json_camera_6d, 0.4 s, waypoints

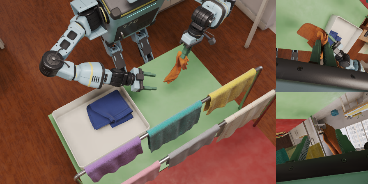R 81 -52 1609, 91 10 40, -5 -94 35, 62. L 213 -168 1445, -27 70 66, -68 35 -65, 8. Base. Camera 2372, -4 -49 -87
{"right": {"position": [0.081, -0.052, 1.609], "rotation": [-0.411, 0.337, 0.847, -0.055, -0.936, 0.347], "gripper": 0.062}, "left": {"position": [0.213, -0.168, 1.445], "rotation": [0.687, 0.620, -0.379, -0.676, 0.353, -0.647], "gripper": 0.008}, "base": [0.000, 0.000, 0.000]}

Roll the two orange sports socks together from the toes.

{"right": {"position": [0.084, -0.058, 1.610], "rotation": [-0.446, 0.310, 0.840, -0.057, -0.946, 0.319], "gripper": 0.062}, "left": {"position": [0.213, -0.161, 1.452], "rotation": [0.515, 0.737, -0.437, -0.797, 0.224, -0.561], "gripper": 0.008}, "base": [0.000, 0.000, 0.000]}
